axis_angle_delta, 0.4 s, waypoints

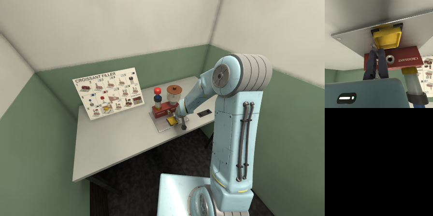R 517 134 60, 35 19 -92, -50 87 -1, 6. Base. Head 5 45. Camera 21 191 646, 70 6 -71, 8 -100 0

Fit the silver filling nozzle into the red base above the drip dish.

position: -0.8 2.0 0.0; gripper: 0.0
base: 0.0 0.0 0.0
head: -0.1 -0.1
